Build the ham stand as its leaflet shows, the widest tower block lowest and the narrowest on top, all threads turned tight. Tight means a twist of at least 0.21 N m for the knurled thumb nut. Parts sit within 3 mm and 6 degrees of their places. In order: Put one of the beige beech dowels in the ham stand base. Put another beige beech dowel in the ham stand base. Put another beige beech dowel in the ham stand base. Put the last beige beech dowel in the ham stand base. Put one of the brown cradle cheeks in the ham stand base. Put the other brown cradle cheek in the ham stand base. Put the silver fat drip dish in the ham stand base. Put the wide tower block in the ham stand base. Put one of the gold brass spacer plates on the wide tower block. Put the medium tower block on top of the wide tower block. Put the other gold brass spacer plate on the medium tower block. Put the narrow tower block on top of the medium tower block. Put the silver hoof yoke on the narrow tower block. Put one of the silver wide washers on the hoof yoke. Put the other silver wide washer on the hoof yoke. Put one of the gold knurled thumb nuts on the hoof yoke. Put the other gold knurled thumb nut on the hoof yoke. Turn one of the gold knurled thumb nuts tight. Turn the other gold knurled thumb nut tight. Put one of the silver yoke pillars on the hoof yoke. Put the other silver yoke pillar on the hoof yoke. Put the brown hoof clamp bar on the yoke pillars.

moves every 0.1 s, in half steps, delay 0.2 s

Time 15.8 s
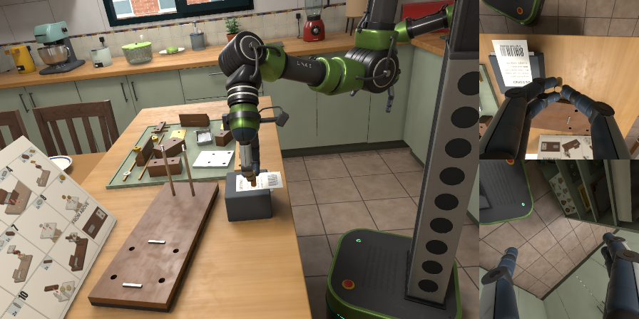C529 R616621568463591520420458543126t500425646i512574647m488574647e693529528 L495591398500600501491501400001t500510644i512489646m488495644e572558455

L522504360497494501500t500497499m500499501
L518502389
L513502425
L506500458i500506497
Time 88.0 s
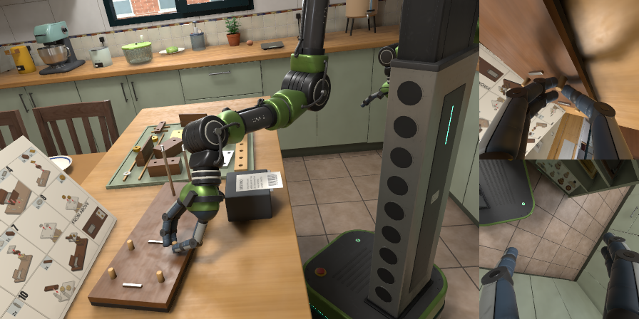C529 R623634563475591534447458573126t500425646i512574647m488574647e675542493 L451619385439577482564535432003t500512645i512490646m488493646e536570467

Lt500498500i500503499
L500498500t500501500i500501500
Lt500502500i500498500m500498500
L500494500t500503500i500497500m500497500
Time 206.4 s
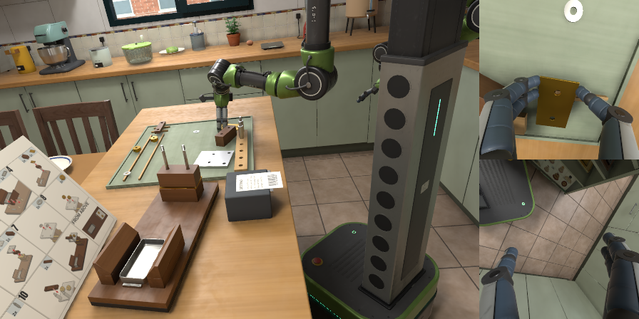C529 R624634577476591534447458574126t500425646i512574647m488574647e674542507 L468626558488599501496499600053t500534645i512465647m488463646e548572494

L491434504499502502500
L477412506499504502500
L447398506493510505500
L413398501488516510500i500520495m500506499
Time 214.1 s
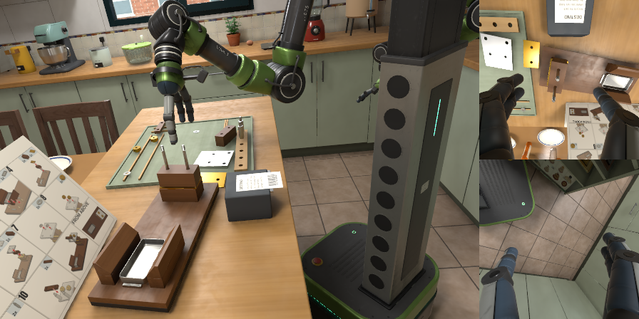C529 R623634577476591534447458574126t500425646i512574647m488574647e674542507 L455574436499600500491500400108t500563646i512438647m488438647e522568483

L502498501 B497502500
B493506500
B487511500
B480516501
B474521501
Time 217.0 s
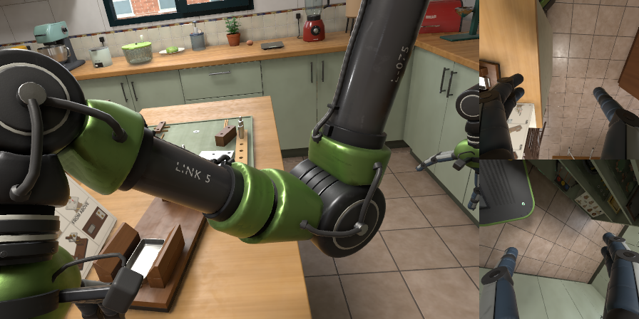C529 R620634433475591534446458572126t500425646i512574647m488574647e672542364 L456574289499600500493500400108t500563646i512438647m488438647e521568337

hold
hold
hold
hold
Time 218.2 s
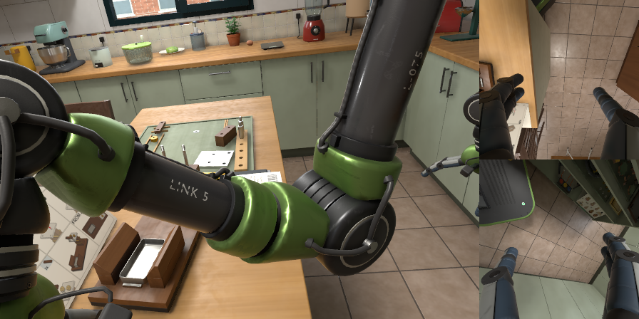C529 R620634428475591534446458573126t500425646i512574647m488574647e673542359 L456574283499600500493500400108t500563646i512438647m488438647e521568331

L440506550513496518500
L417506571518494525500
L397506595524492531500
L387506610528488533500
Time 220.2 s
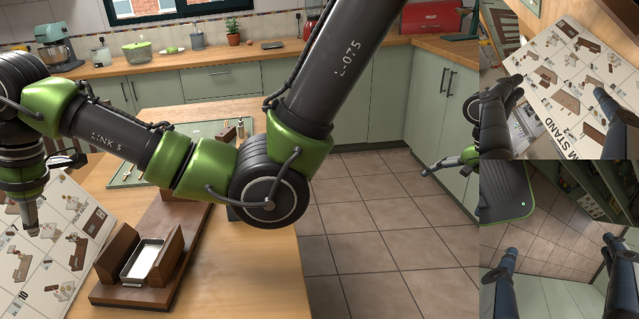C529 R620634428475591534445458573126t500425646i512574647m488574647e673542359 L401571372449566555521572434108t500563646i512438647m488438647e502561347

L515496676540470471500
L524498676537470465500
L537504674532470461500
L548508670528470456500
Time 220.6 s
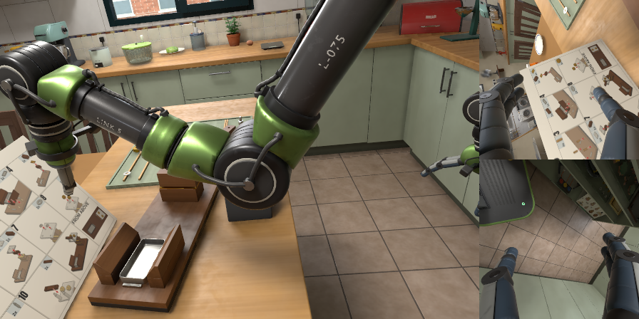C529 R620634428475591534445458573126t500425646i512574647m488574647e673542359 L400570399448560561539580455108t500563646i512438647m488438647e499558355

L562514664523472453500
L574518659519472451500
L587522652514474448500
L598526645508474446500
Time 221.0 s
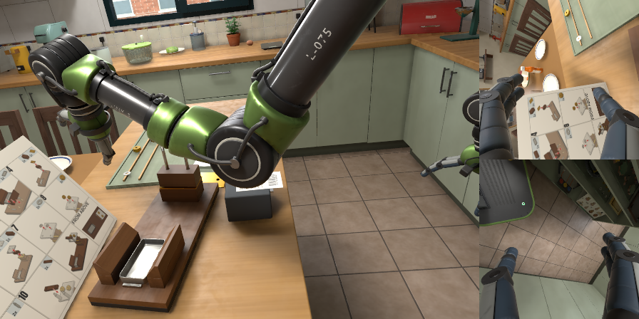C529 R620634428475591534445458573126t500425646i512574647m488574647e673542359 L406571425451561562562575475108t500563646i512438647m488438647e497555364

L607532636502476445500
L615538624496478444500
L622546615491480445500
L629556602486482445500
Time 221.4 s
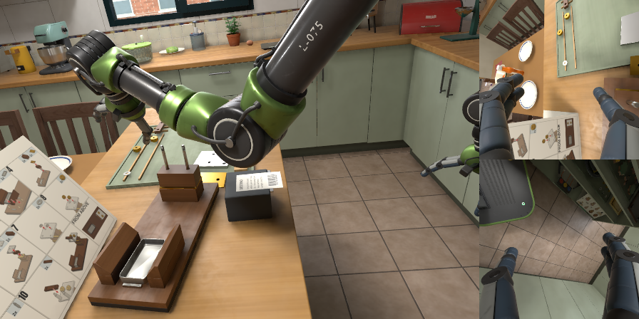C529 R620634428475591534445458573126t500425646i512574647m488574647e673542359 L420576448460570559582556489108t500563646i512438647m488438647e498553373

L630572583480486449500
L627588563476492451500
L615610534472498458500
L599628510472504467500
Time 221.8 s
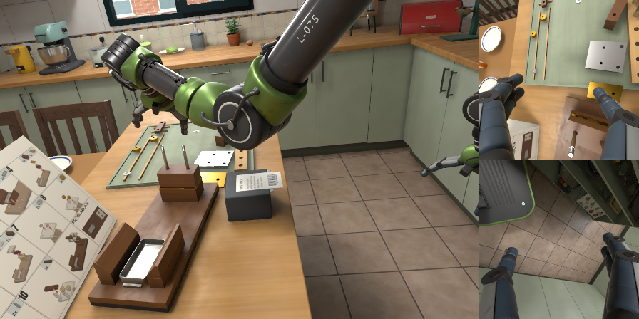C529 R620634428475591534445458573126t500425646i512574647m488574647e673542359 L437583463474582552594533495108t500563646i512438647m488438647e500550382

L579634483475510475500
L563630468480512483500
L547608464485512490500
L534580466490510493500
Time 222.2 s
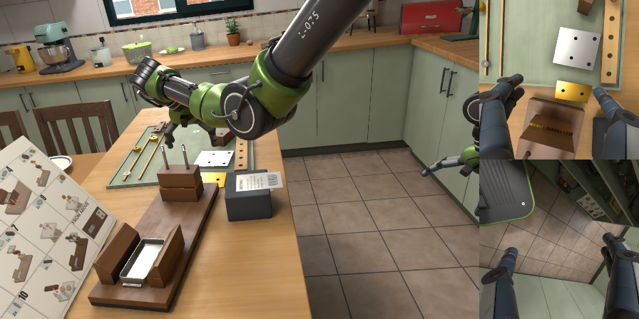C529 R620634428475591534446458573126t500425646i512574647m488574647e673542359 L455602467494593537599510493108t500563646i512438647m488438647e503549387

L519548476493508496500
hold
hold
hold
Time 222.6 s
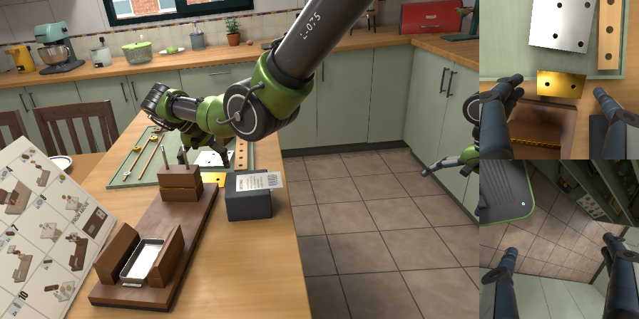C529 R620634428475591534446458573126t500425646i512574647m488574647e673542359 L462617462501595531599504486108t500563646i512438647m488438647e504550387

L503500499
hold
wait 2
L502498496
hold
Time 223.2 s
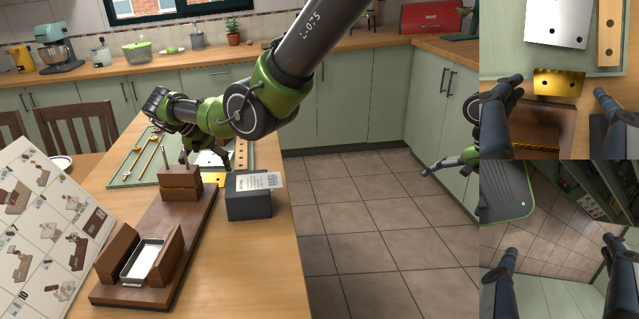C529 R620634428475591534446458573126t500425646i512574647m488574647e673542359 L462618462501595530599503485108t500563646i512438647m488438647e503549387

hold
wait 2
L501514503
L501528507
L502540510
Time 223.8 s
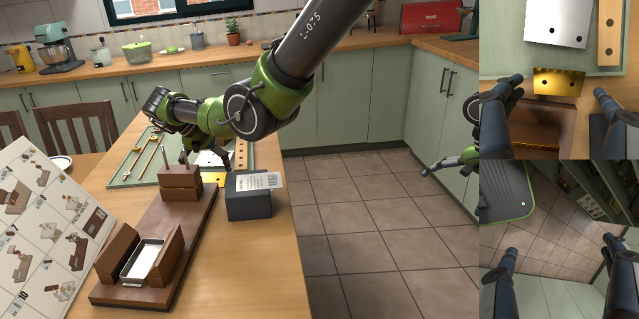C529 R620634428475591534446458573126t500425646i512574647m488574647e673542359 L462618461501595530599503485108t500563646i512438647m488438647e504550387

L501540512
L502538510
L502534510
L502524505502500501500
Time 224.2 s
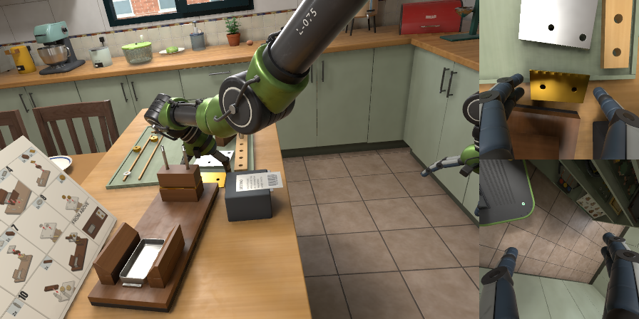C529 R620634428475591534446458573126t500425646i512574647m488574647e673542359 L462624463501596530599503485108t500563646i512438647m488438647e502547389

hold
L502504501
hold
hold
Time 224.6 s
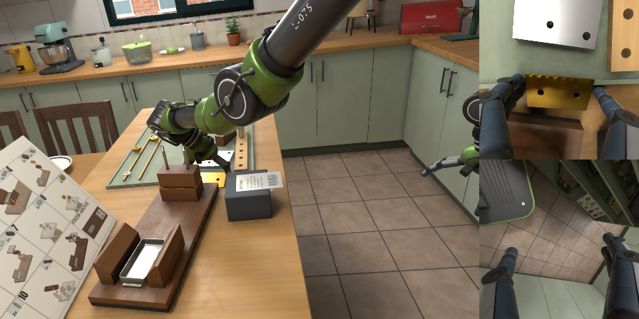C529 R620634428475591534446458573126t500425646i512574647m488574647e673542359 L462628464501595530599503485108t500563646i512438647m488438647e500544391

hold
Lt500497500i500503500m500503500
Lt500496500i500504500m500504500
hold
Lt500496500i500504500m500504500
Lt500496500i500504500m500504500
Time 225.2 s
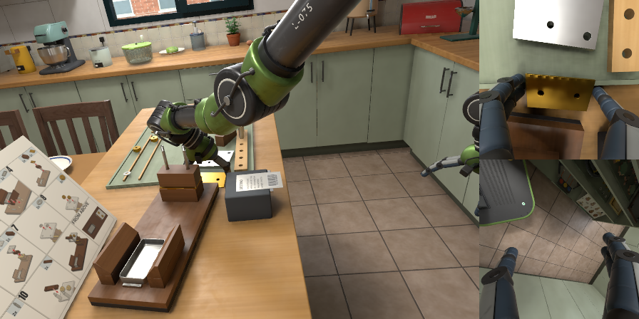C529 R620634428475591534445458573126t500425646i512574647m488574647e673542359 L462628464501595530599504486104t500561646i512439647m488439647e500544391

Lt500501500i500504500m500505500
Li500505500m500505500
Lt500497500i500503500m500502500
Lt500488501i500507501m500507501
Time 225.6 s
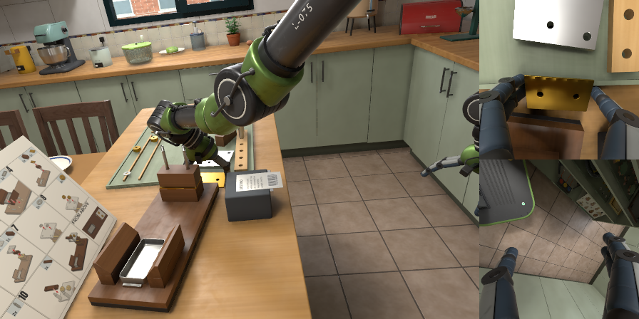C529 R620634428475591534446458573126t500425646i512574647m488574647e673542359 L462628464501595530599504486098t500558646i512442647m488442647e500544391

Lt500480500i500513501m500512501
Lt500480500i500515501m500515501
Lt500481500i500517501m500517501
Li500518501m500518501
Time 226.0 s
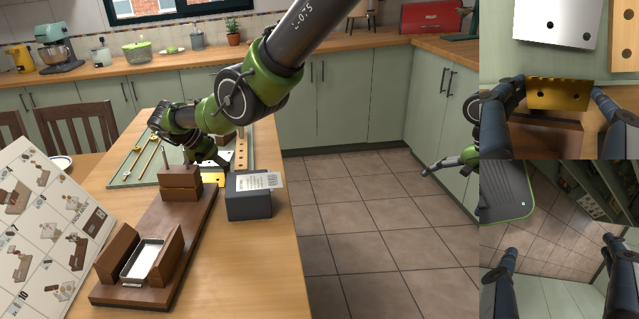C529 R620634428475591534446458573126t500425646i512574647m488574647e673542359 L462628464501595530599504485095t500555646i512443646m488444647e500544391

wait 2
L501490498
L501480498
L498470504500498500500
L493458510502496501500
L484438521505492503500
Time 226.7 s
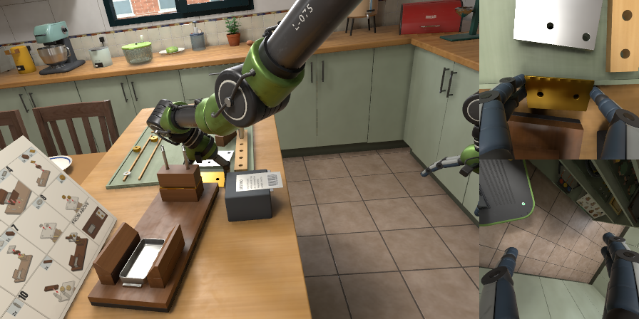C529 R620634428475591534446458573126t500425646i512574647m488574647e673542359 L462627464501595530599504485094t500556646i512444647m488444647e500545391

L471414532509488505500
L460382537511480506500
L452358536513472505500
L448340522513464505500
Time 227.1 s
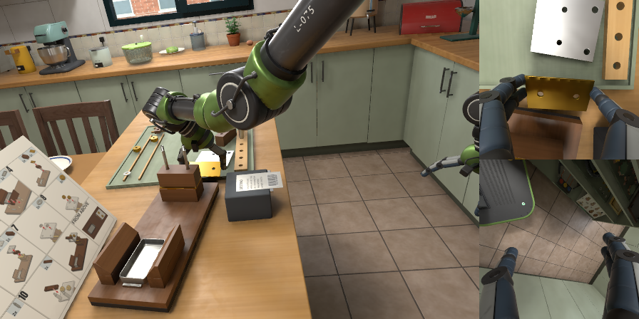C529 R620634428475591534446458573126t500425646i512574647m488574647e673542359 L460620467499595532599505489094t500556646i512444647m488444647e501546390

L448334500514458503500
L453336466512450502500
L459344433512444499500
L468362399509440496500
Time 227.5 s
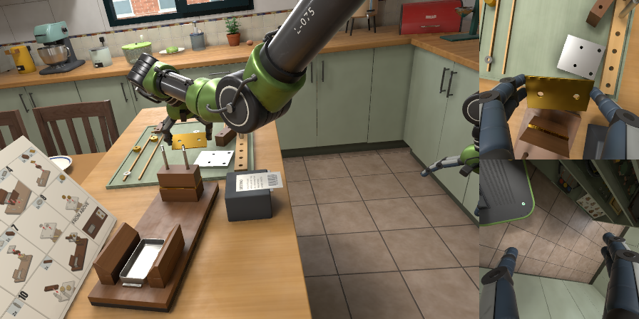C529 R620634428475591534446458573126t500425646i512574647m488574647e673542359 L451595471489592538599508509094t500556645i512444647m488444647e501546389

L474382373506436494500
L481404352503434490500
L488422340501434489500
L497442331499432488500
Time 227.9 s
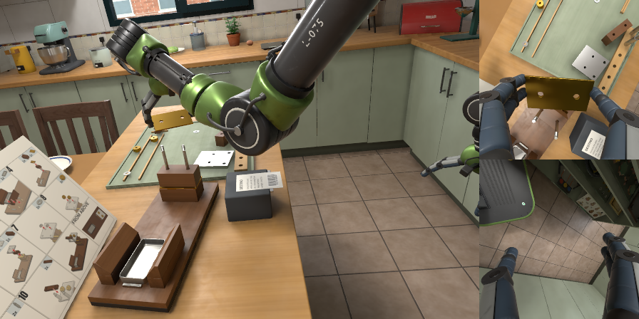C529 R620634428475591534445458573126t500425646i512574647m488574647e673542359 L445574457479591537592505540094t500556645i512444647m488444647e502553380

L502456325500432487500
L508468323499432486500
L512476320499432484500
L514486320499430484500
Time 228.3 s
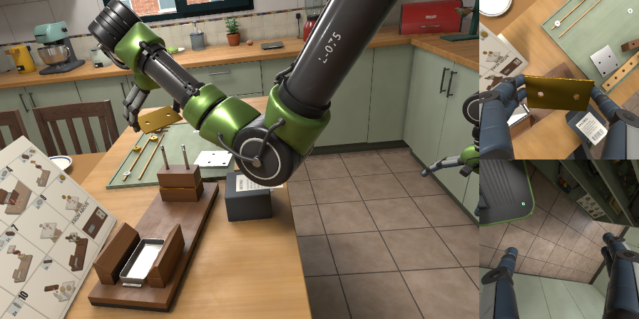C529 R620634428475591534446458573126t500425646i512574647m488574647e673542359 L443565432473592529572499569094t500556646i512444647m488444647e507560368

L516492321498428483500
L516500321498428483500
L518504321498426483500
L519510320498426483500
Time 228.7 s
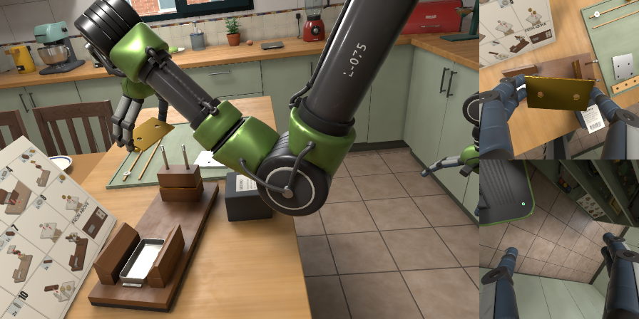C529 R620634428475591534445458573126t500425646i512574647m488574647e673542359 L444563404472594519543494590094t500556646i512444647m488444647e514565356

L519514320496424482500
L516520321496426482500
L515526322496426482500
L515532322496428482500
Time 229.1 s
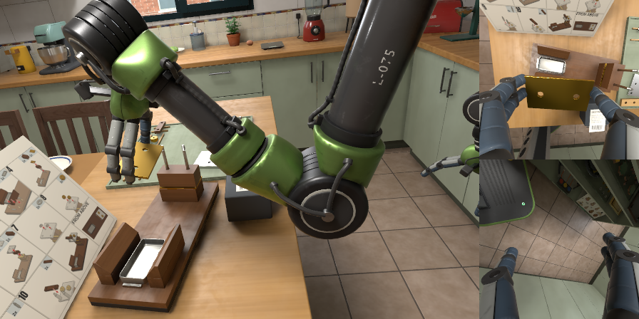C529 R620634428475591534446458573126t500425646i512574647m488574647e673542359 L446564377476597508505493600094t500556646i512444647m488444647e522569347

L516534325496430482500
L518536330495434484500
L517536344494442486500
L516532372493452487500
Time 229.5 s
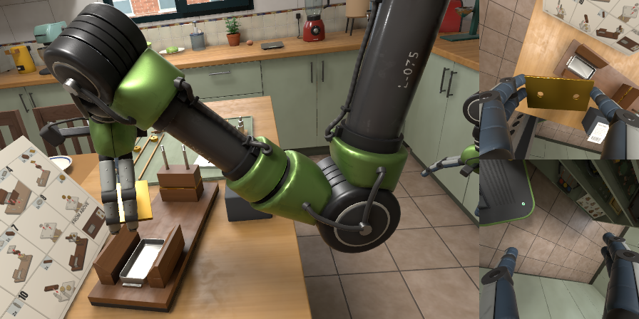C529 R620634428475591534446458573126t500425646i512574647m488574647e673542359 L448569350484599500467495594094t500556646i512444647m488444647e528570342

L513526403494466490500
L509516441497478494500
L505508469
hold
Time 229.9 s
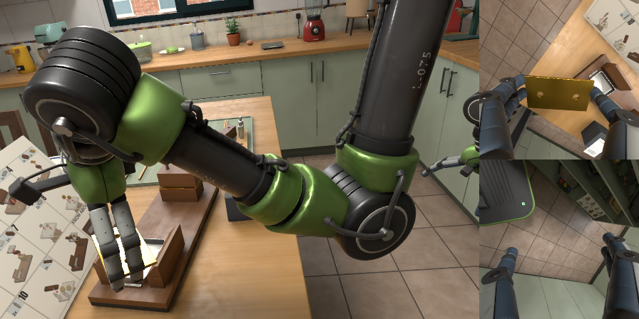C529 R620634428475591534446458573126t500425646i512574647m488574647e673542359 L451574331491599495445500584094t500556646i512444647m488444647e531571339

L502500496498498499500
hold
hold
hold
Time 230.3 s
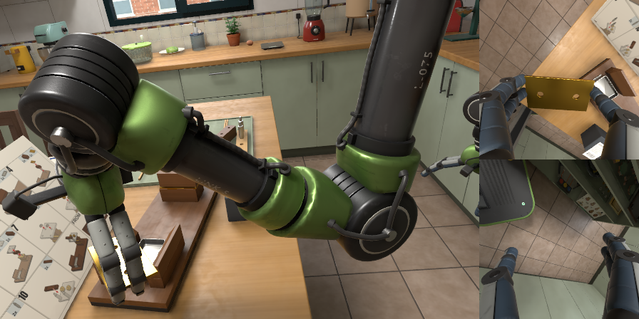C529 R620634428475591534446458573126t500425646i512574647m488574647e673542359 L451574328492600494442501582094t500556646i512444647m488444647e531571338

B503498500
B508493500
L501498503 B514488499
B520483499
B526478499
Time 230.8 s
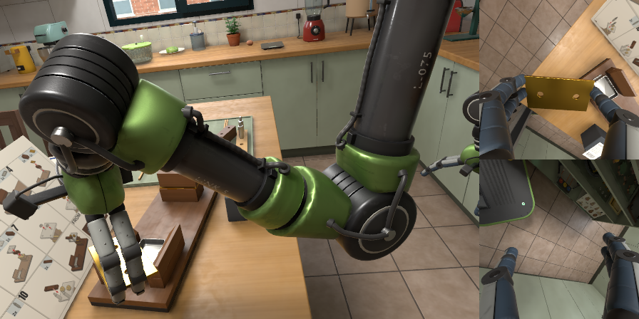C529 R620634429475591534446458572126t500425646i512574647m488574647e673542360 L451575329493600494442501582094t500556646i512444647m488444647e531571340

B531473499
B536469498
B541465498
B545462498
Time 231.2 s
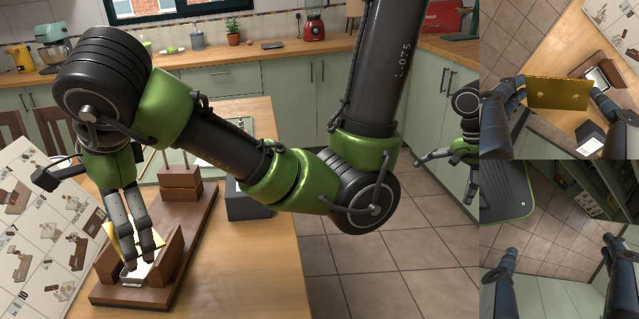C529 R621634440475591534446458573126t500425646i512574647m488574647e672542373 L451575341493600494443501582094t500556646i512444647m488444647e531571353

B548459498
B551456498
B554454498
B556452498
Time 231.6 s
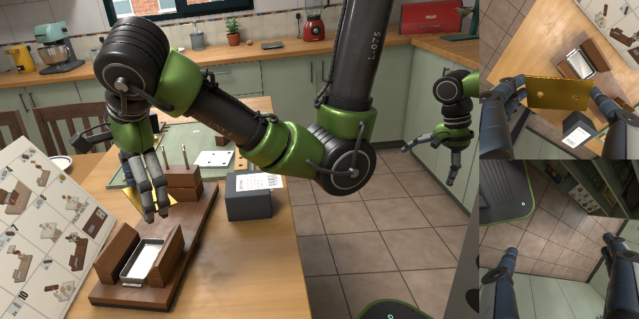C529 R622634466475591534446458573126t500425646i512574647m488574647e673542396 L451575368492600494443501582094t500556646i512444647m488444647e531571377

B557451497
B557450497
B557451497
B557451498
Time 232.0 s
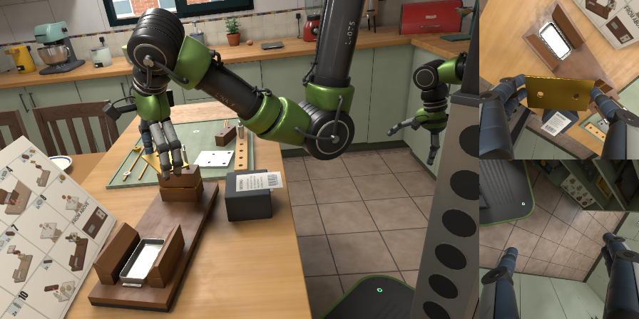C529 R623634496475591534447458573126t500425646i512574647m488574647e674542426 L452575399492600494444501583094t500556646i512444647m488444647e532571408

B556452498
B554454498
B552456498
B549459498
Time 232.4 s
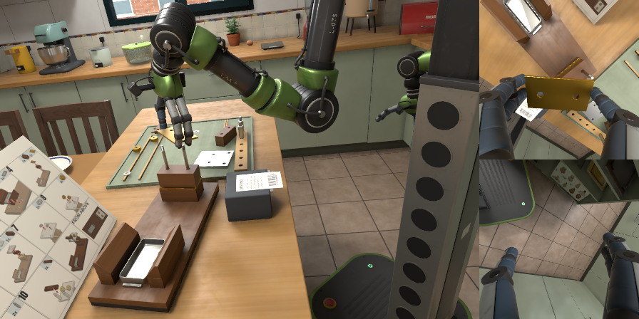C529 R624634527476591534447458574126t500425646i512574647m488574647e675542457 L452575431492600494444501583094t500556646i512444647m488444647e533571439

B545462498
B540465498
B536469498
B531473499
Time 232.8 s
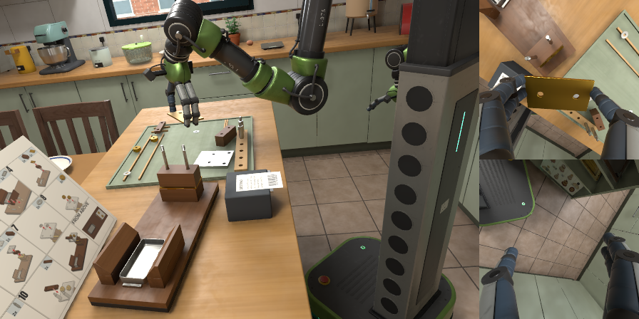C529 R625634551476591534448458574126t500425646i512574647m488574647e676542483 L453575456492599493445501583094t500556646i512444647m488444647e533571466

B526478499
B520483499
B514488499
B508493500
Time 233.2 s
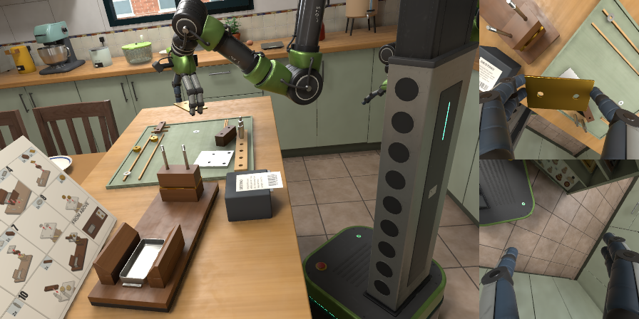C529 R627634571476591534448458574126t500425646i512574647m488574647e677542500 L454574477492599493445501584094t500556646i512444647m488444647e534571484

hold
hold
hold
hold
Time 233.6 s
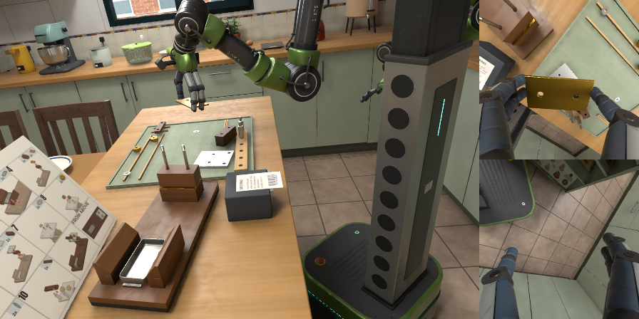C529 R627634576476591534448458574126t500425646i512574647m488574647e677542505 L454574483492599493445501584094t500556646i512444647m488444647e534571490

hold
hold
L498498483500490500500
L492498455501476498500
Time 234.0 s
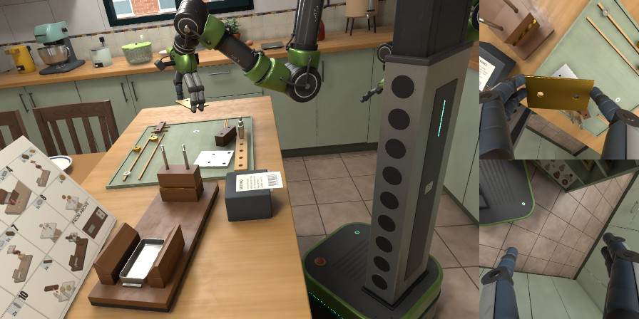C529 R627634576476591535448458574126t500425646i512574647m488574647e677542505 L454575482492600494445501584094t500556646i512444647m488444647e534571489

L485498413504456497500
L481500379505440496500
L476504349505426496500
L476508336505420496500
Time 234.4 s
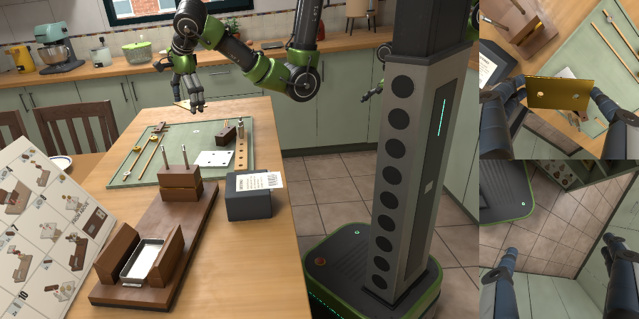C529 R627634576476591534448458574126t500425646i512574647m488574647e677542505 L453575477494600494438501578094t500556646i512444647m488444647e533570488

L478514332504418497500
L481520343503422499500
L487530375503438499500
L492534412502456501500t500480500i500516500m500516500
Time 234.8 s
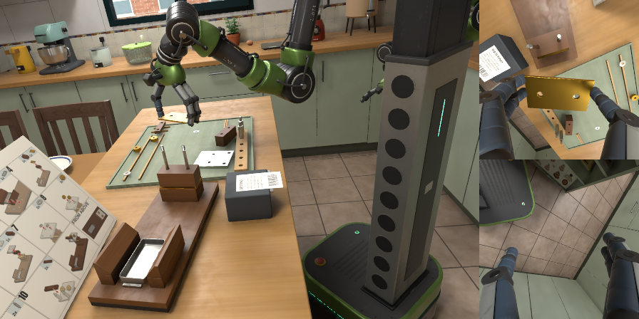C529 R627634576476591534448458574126t500425646i512574647m488574647e677542505 L449576454499600496412501548094t500556646i512444647m488444647e528569482

L498526449
hold
hold
hold
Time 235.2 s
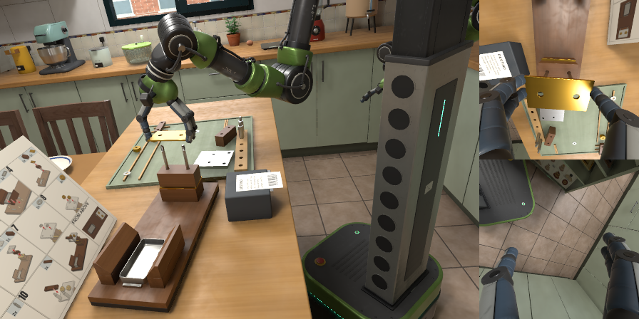C529 R627634576476591535448458574126t500425646i512574647m488574647e677542505 L447581437500600497402501522094t500556645i512444646m488444647e526567477

hold
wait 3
L502496505
hold
hold
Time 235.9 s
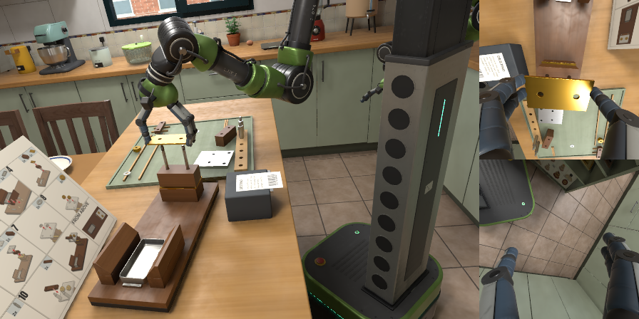C529 R627634576476591535448458574126t500425646i512574647m488574647e677542505 L447582436500600497402500521094t500556645i512444646m488444647e526567477

hold
hold
L503500499504498497500
L502504496508498498500
L502510496
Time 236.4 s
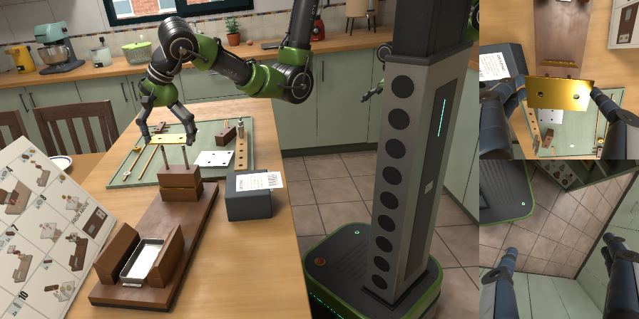C529 R627634576476591535448458574126t500425646i512574647m488574647e677542505 L447582436500600497402500521094t500556645i512444646m488444647e526567477

L502516496
L503520499503500499500
L504520502
L504520502
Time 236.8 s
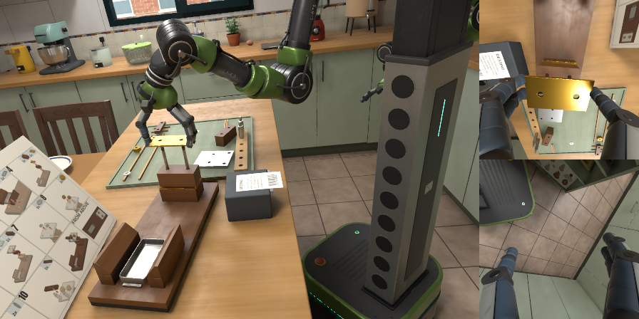C529 R627634576476591535448458574126t500425646i512574647m488574647e677542505 L447583436501600500402501520094t500556645i512444646m488444647e526567477

L502518501
hold
hold
hold
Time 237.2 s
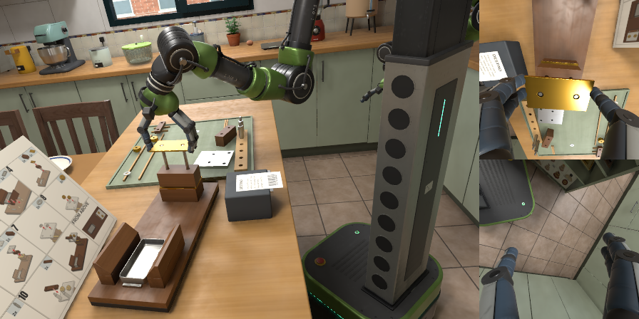C529 R627634576476591534448458574126t500425646i512574647m488574647e677542505 L447587436501600501402501520094t500556645i512444646m488444647e527568477

hold
hold
L501514503
L501530503
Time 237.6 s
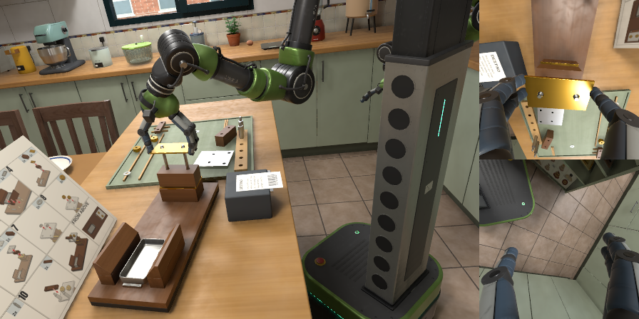C529 R627634576476591535448458574126t500425646i512574647m488574647e677542505 L447588436501600501402501520094t500556645i512444646m488444647e527568477

L501552503
L504564502
L504562502
L504550502
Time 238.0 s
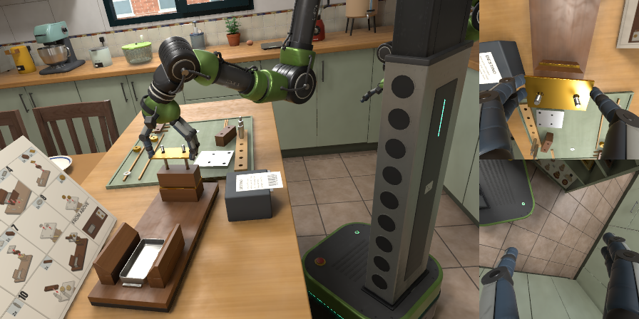C529 R627634576476591534448458574126t500425646i512574647m488574647e677542505 L447593436501600501402501520094t500555645i512444646m488444646e528568478

L502536501
L502528501
hold
hold
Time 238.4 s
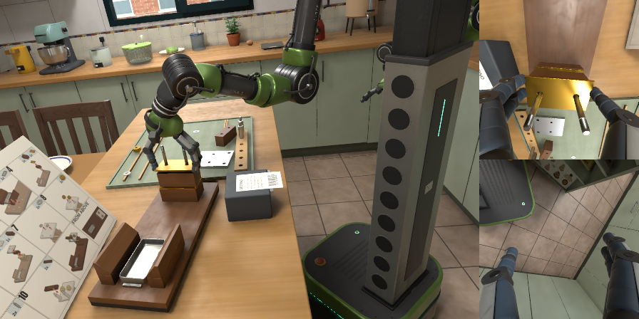C529 R627634576476591535448458574126t500425646i512574647m488574647e677542505 L447601436501600501402501520094t500555645i512444646m488444646e531569480

L501502503
hold
hold
Lt500490501i500508501m500508501
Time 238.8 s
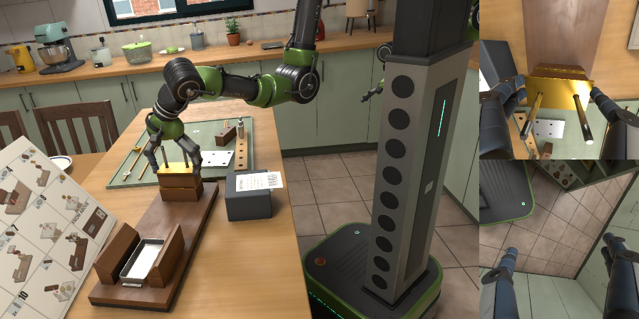C529 R627634576476591534448458574126t500425646i512574647m488574647e677542505 L447602436501600501402501520094t500555645i512444646m488444646e531569480

Lt500501500i500501500m500501500
Lt500502500i500499500m500499500
L502500501t500503500i500498500m500498500
L502496501t500503500i500496500m500496500
